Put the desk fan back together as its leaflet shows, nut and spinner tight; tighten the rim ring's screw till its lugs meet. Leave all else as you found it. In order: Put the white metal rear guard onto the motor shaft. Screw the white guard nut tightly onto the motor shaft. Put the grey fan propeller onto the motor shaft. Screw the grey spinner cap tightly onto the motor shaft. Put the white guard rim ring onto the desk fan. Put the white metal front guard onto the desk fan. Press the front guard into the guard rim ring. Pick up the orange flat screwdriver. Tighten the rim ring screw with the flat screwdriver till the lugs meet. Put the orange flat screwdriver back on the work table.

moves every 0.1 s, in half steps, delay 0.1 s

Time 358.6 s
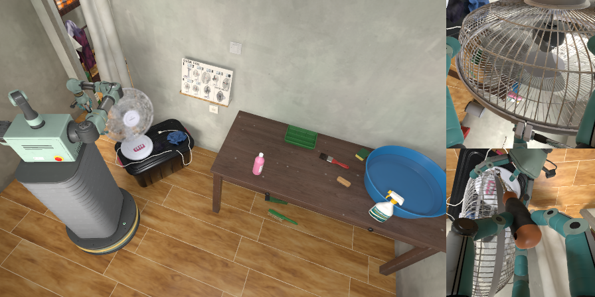C553 R275847595503599514448490585026t500481645i520512646m482512646e342786575 L289902600587522545476438575142t500589642i572458644m421453640e205867515

R495494496513562488500t503520489
R494494498513562488500t503520489
R494494498513562488500t503520489
R494496498513562488500t503520489
R494496498515562486500t503520489e437466497
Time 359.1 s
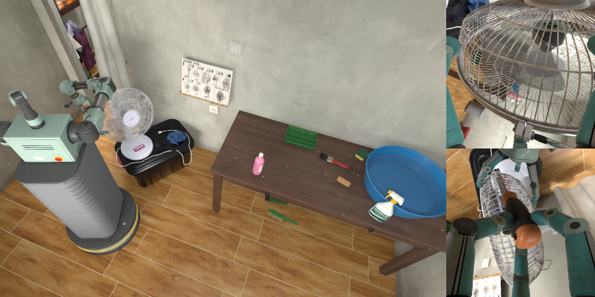C553 R275847595520596518488484598026t500481645i520512646m482512646e331776575 L289902600587522545476438575142t500589642i572458644m421453640e205867515

R494496498515560486500t503520489
R496496501514560486500t503520489
R496496501513560488500t503520489
R496496501513562488500t503520489
R496496501515562488500t503520489
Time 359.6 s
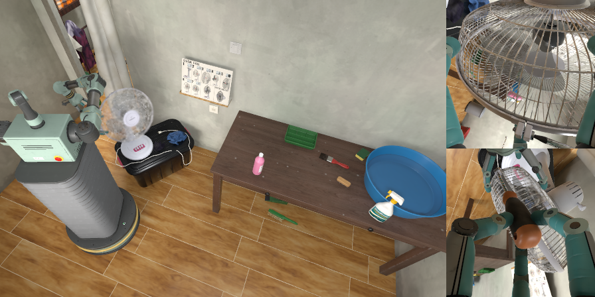C553 R274847596536592514528474593026t500481645i520512646m482512646e318770573 L289902600587522545476438575142t500589642i572458644m421453640e205867515

R497496501515562488500t503520489
R497496503515560488500t503520489
R497496503514560486500t503520489
R497494501513554488500t503520489i455485466m542483465e445506487
R498494499509538493500t503520489
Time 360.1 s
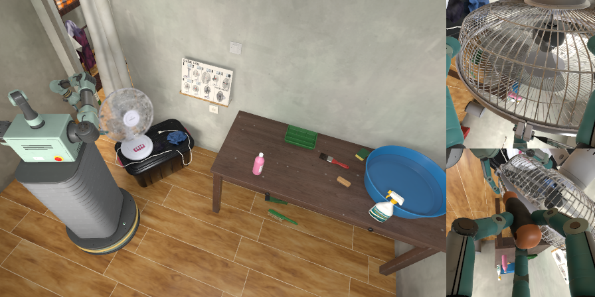C553 R273847596549587505561462570026t500481645i520512646m482512646e305767570 L289902600587522545476438575142t500589642i572458644m421453640e205867515

Rt503520489
Rt503520489
Rt503520489
Rt503520489
R501494498t503520489
Rt503520489
Rt503520489
Rt503520489
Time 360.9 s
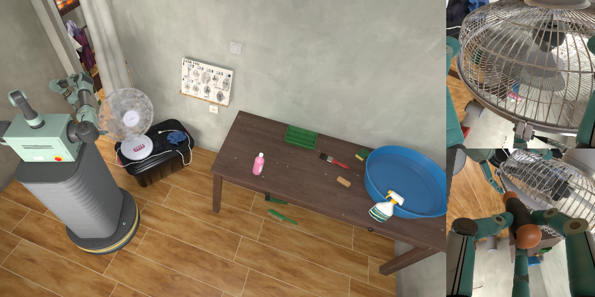C553 R273847596550586502566460564026t500481645i520512646m482512646e303768570 L289902600587522545476438575142t500589642i572458644m421453640e205866515

Rt503520489
Rt503520489
R503494497497488501500t503520489
R504494495494470506500t503520489
R504492495493466508500t503520489
R501492496t503520489
R503492499t503520489
R501490498t503520489
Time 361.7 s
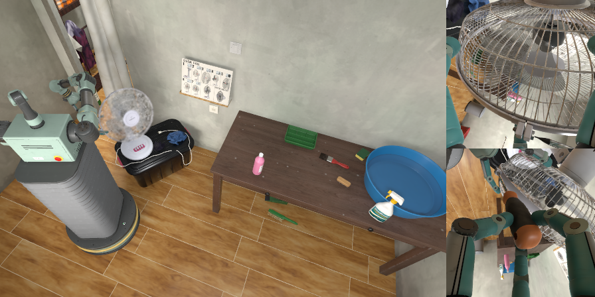C553 R273847596547588507556464575026t500481645i519512646m482512646e308767571 L289902600587522545476438575142t500589642i572458644m421453640e205866515

R501484498494474504500t503520489
R501480496487438512500t503520489
R506482496480406520500t503520489e594522521
R510486495476390525500t503520489e619546524
R512490496476386525500t503519489e620566520
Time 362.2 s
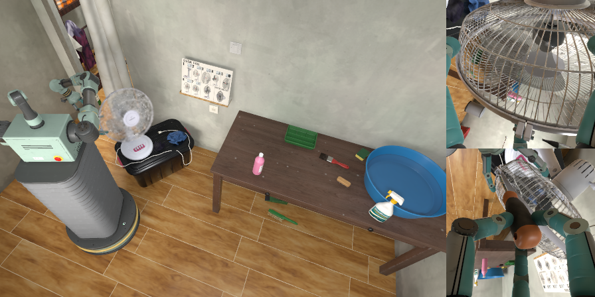C553 R273844596536592515528474592026t500481645i519512646m482512646e320769574 L289902600587522545476438575142t500589642i572458644m421453640e205866515

R513492498476384525500t503519489
R513494498476384525500t503519489
R513496500476384525500t503519490
R512496502476386525500t503519490
R511496504476384525500t503519490m543483465e562590488
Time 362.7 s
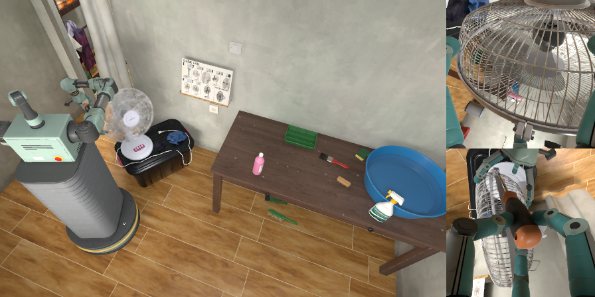C553 R274844596504599514452490587026t500482645i519513646m482512646e342785575 L289902600587522545476438575142t500589642i572458644m421453640e205866515

R511496504476384525500t503519490e541588487
R511498506476384525500t503519490
R508500507478384526500t503519490
R505502508478384526500t503519490
R504504508476384525500t503519490
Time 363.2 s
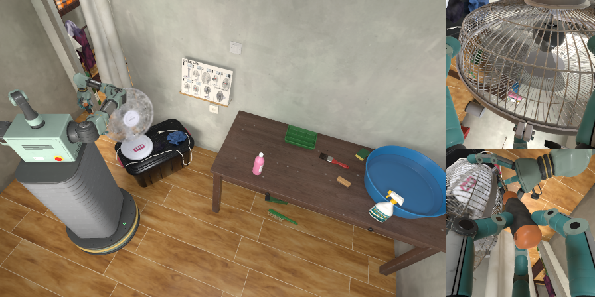C553 R276844597484598490404487526026t500482645i519512646m482512646e347799573 L289902600587522545476438575142t500589642i572458644m421453640e205867515

R502506507476384525500t503519490
R498506506476384525500t503519490
R497506503476384525500t503519490
R497504501482410521500t503519490
R500504500489446513500t503519490
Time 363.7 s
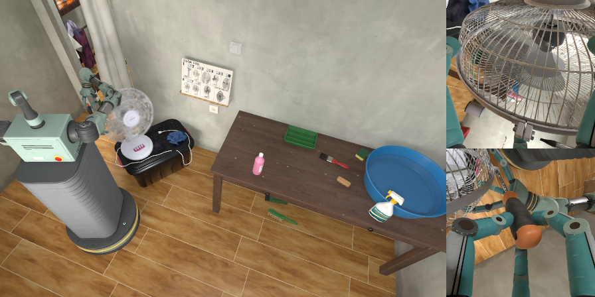C553 R276845598488591459418467452026t500482645i519512646m482512646e333800574 L289902600587522545476438575142t500589642i572458644m421453640e205867515

Rt503519490
Rt503519490
Rt503519490
Rt503519490
Rt503519490
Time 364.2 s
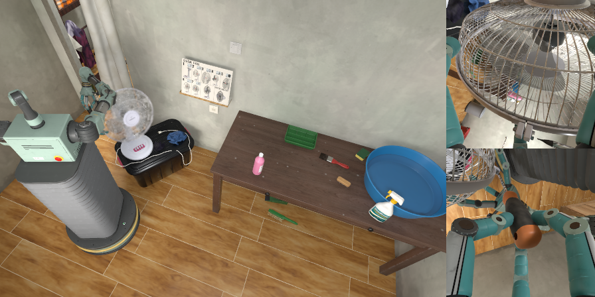C553 R276846598491589455428463441026t500482645i519512646m482512646e330800574 L289902600587522545476438575142t500589642i572458644m421453640e205867515

Rt503519490
Rt503519490
Rt503519490
Rt503519490
Rt503519490
Rt503519490
Rt503519490
Rt503519490
Rt503519490
Rt503519490
Rt503519490
Rt503519490
Rt503519490
Rt503519490
Rt503519490
Rt503519490
Rt503519490
Rt503519490
Rt503519490
Rt503519490
Rt503519490
Rt503519490
Rt503519490
Rt503519490
Rt503519490
Rt503519490
Rt503519490
Rt503519490
R505500498t503519490
R507502498t503519490
R507502498499500502500t503519490
R503502497t503519490
Rt503519490
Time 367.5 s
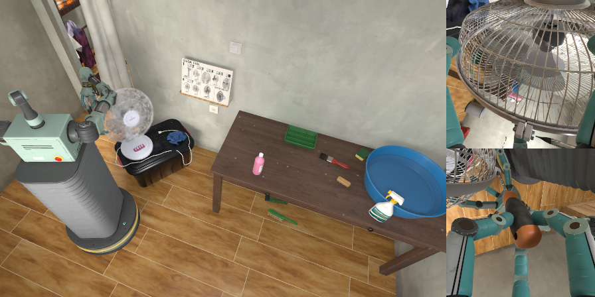C553 R276846598490589455428462442026t500482645i519512646m482512646e331801574 L289902600587522545476438575142t500589642i572458644m421453640e205867515

R501500496t503519490
R501500496t503519490
Rt503519490
Rt503519490
R503500497t503519490
Rt503519490
Rt503519490
Rt503519490
Rt503519490
Rt503519490
Rt503519490
R501498498t503519490
R501496498t503519490
Rt503519490
R501494496t503519490
Rt503519490
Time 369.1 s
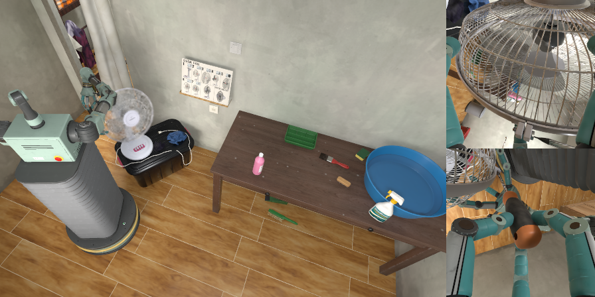C553 R276847598490589455428462442026t500482645i519513646m482512646e331801574 L289902600587522545476438575142t500589642i572458644m421453640e205867515

Rt503519490
Rt503519490
Rt503519490
Rt503519490
Rt503519490
Rt503519490
Rt503519490
Rt503519490
Rt503519490
Rt503519490
R503498499t503519490
Rt503519490
Rt503519490
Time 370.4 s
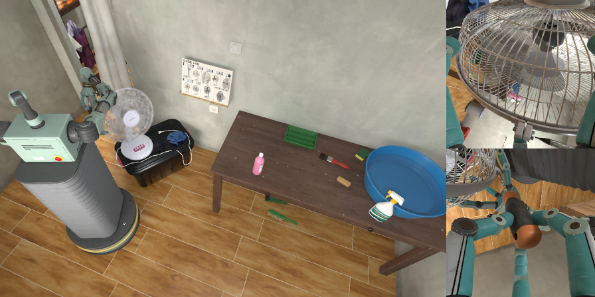C553 R277847598490589455428462442026t500482645i519513646m482512646e331801574 L289902600587522545476438575142t500589642i572458644m421453640e205867515

R503500499t503519490
Rt503519490
R501500496t503519490
R501500496t503519490
Rt503519490
Rt503519490i456484466
Rt503519490
Rt503519490
Rt503519490
Rt503519490
Rt503519490
Rt503519490
Rt503519490
Rt503519490
R501498496t503519490
R501496496t503519490
Rt503519490
Rt503519490
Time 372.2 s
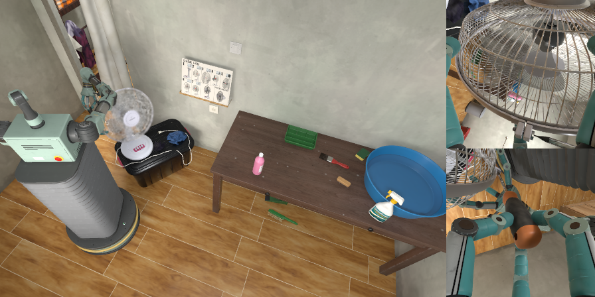C553 R277847598490589455428462442026t500482645i519513646m482512646e331801574 L289902600587522545476438575142t500589642i572458644m421453640e205867515

Rt503519490
Rt503519491
Rt503519491
Rt503519490
Rt503519490
Rt503519490
Rt503519490
Rt503519490
Rt503519490
Rt503519490
Rt503519490
R499496497t503519490
R499494496t503519490
Rt503519490
R501498496t503519490
Rt503519490
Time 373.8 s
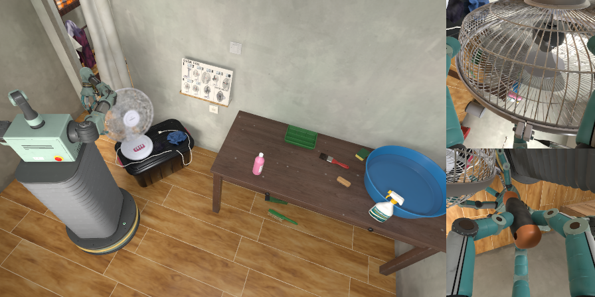C553 R276846598490589455428462442026t500481645i519512646m482512646e331801574 L289902600587522545476438575142t500589642i572458644m421453640e205867515

Rt503519490
R501500496t503519490
Rt503519490
Rt503519490
R503500497t503519490
Rt503519490
Rt503519490
Rt503519490
Rt503519490
Rt503519490
Rt503519490
Rt503519490
R501496498t503519490
R503496499t503519490
R504496501t503519490
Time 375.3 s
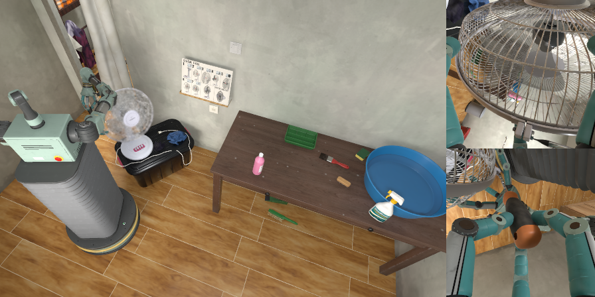C553 R277847598490589455428462442026t500481645i519512646m482512646e331801574 L289902600587522545476438575142t500589642i572458644m421453640e205867515

Rt503519490
Rt503520490
Rt503520489
Rt503520489
Rt503519490
Rt503519490
Rt503519490
Rt503520489
Rt503520489
Rt503519490
Rt503519490
Rt503519490
R501496496503500499500t503520489
R499494496t503520489
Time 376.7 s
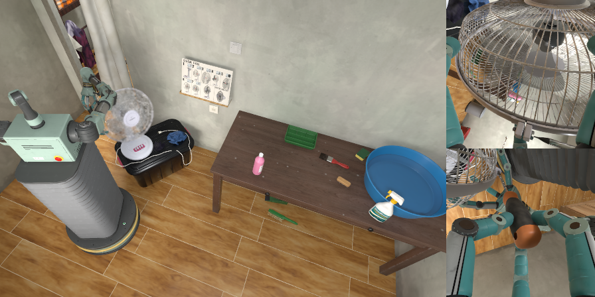C553 R277847598490589455428462442026t500482645i519513646m482512646e331801574 L289902600587522545476438575142t500589642i572458644m421453640e205867515

Rt503520489
R501496496t503519490
R501500496t503519490i456483466
Rt503520490
R501500496t503520489
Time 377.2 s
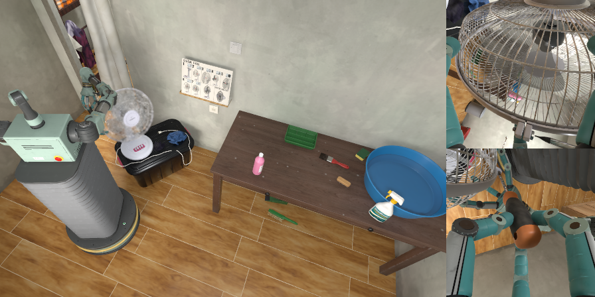C553 R277847598491589456428463441026t500482645i519512646m482512646e331801574 L289902600587522545476438575142t500589642i572458644m421453640e205867515

R503500497t503520489
Rt503520489
Rt503520490
Rt503520490
Rt503520489
Rt503520489
Rt503520489
Rt503520489
Rt503520489
Rt503520489
Rt503520489
Rt503520489
R501496496501504498500t503520489
R500496494504520495500t503520489
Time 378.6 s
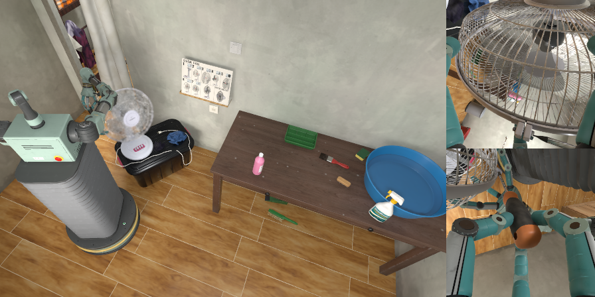C553 R277847598491589456428463441026t500482645i519512646m482512646e332801574 L289902600587522545476438575142t500589642i572458644m421453640e205867515

R501496492510540491500t503520489
R501496492512554490500t503520489
R503496492513560488500t503520489
R503496492513560488500t503520489i456484466
R501494492513560488500t503520489
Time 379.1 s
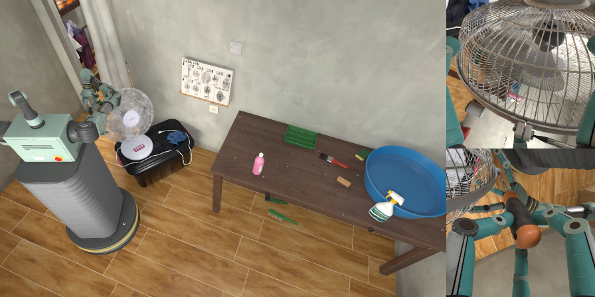C553 R277847597485593465411472464026t500482645i520512646m482512646e341802573 L289902600587522545476438575142t500589642i572458644m421453640e205867515

R499494491513562488500t503520489
R499494491513562488500t503520489
R498494493513562488500t503520489
R498494493513562488500t503520489
R496494492513562488500t503520489
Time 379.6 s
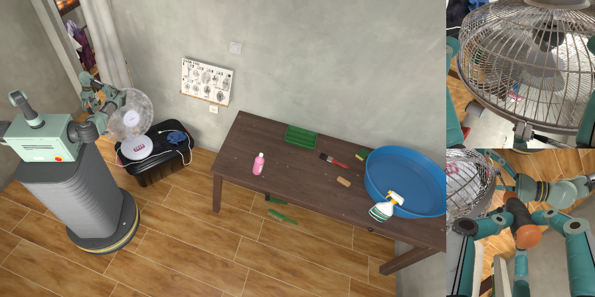C553 R277847597482597482402483503026t500482645i520512646m482512646e348800572 L289902600587522545476438575142t500589642i572458644m421453640e205867515

R496494492513562488500t503520489
R496494492513562488500t503520489
R496494492513560488500t503520489
R496494492513560488500t503520489
R496494494513562488500t503520489e483472507
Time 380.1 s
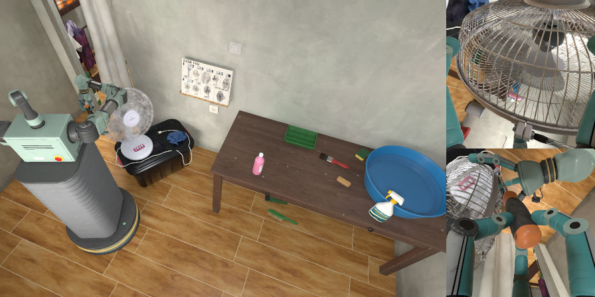C553 R276847596487599498411490544026t500482645i520512646m482512646e349793573 L289902600587522545476438575142t500589642i572458644m421453640e205867515

R496494494513562488500t503520489
R496494494513562488500t503520489i455485466
R496494494513562488500t503520489
R496494494513562488500t503520489
R493496495514562486500t503520489
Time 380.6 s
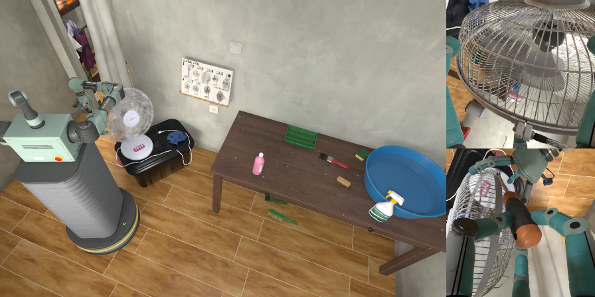C553 R276847595499599510437491577026t500482645i520512646m482512646e344786574 L289902600587522545476438575142t500589642i572458644m421453640e205866515

R494496498515562486500t503520489
R494496498515562486500t503520489
R494496498515562488500t503520489m542482465
R494496498513562488500t503520489e442468501
R494496498513562488500t503520489
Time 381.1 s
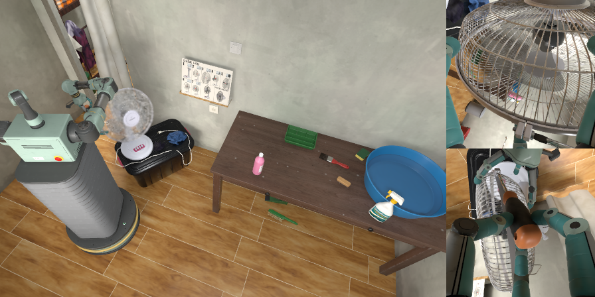C553 R275847595514597517474487596026t500482645i520512646m482512646e333776575 L289902600587522545476438575142t500589642i572458644m421453640e205866515

R494496498513562488500t503520489
R496496499514562486500t503520489
R496496499514562486500t503520489
R496496501515562486500t503520489
R496496501515562488500t503520489
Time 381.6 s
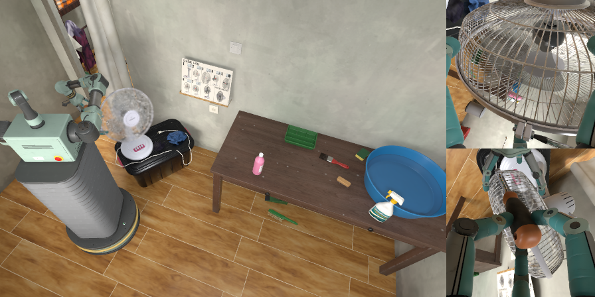C553 R274847596530594516511480597026t500482645i520512646m482512646e323771574 L289902600587522545476438575142t500589642i572458644m421453640e205866515

R496496501515562488500t503520489
R497496501513562488500t503520489
R497496501514562486500t503520489i455486466
R497496501514560486500t503520489
R497496501513556488500t503519489e445510487
